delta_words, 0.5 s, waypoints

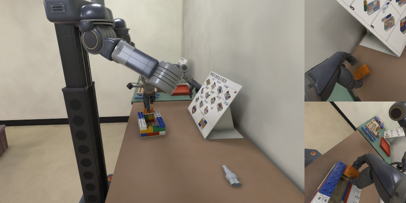R -38 381 982, 8 100 -5, -14 6 99, 26, tips 15 25 124, 24 66 125, 7 67 125, -10 43 56, -22 42 51. L 320 416 1299, 0 100 0, -89 0 46, 58, tips 15 -11 124, 24 -84 126, 7 -84 125, -10 -40 66, -22 -39 59. Base. Camera 465, -1 32 95, 100 3 0

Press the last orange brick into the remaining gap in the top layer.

R right 1 down 12 near 1 tipaway 3 tipleft 5 close 15t502519495i498489497m499491497r499500500l501499501 L right 0 close 1t500500500i500500500m500500500r500500500l501500500
